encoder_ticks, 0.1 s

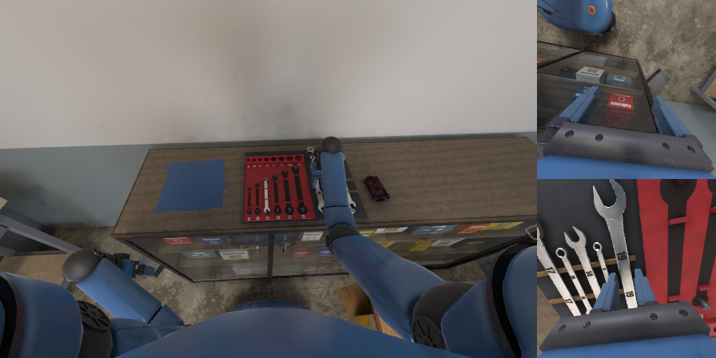R joints 3 29 80 0 -109 -4, 600 -245 1036, 0 0 -100, -1 100 0, 30. L joints 54 -8 123 6 -111 -52, 278 449 1003, 12 0 -99, 0 100 0, 94. Torso joints 825. Base. Camera 104 -4 1743, 60 -3 -80, -5 -100 0
2084,2379,2959,2046,805,2008,30,2661,1956,3447,2116,789,1459,94,825,0,0,2048

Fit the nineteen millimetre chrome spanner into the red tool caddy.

2084,2375,2943,2046,826,2008,30,2661,1956,3447,2116,789,1459,94,825,0,0,2048
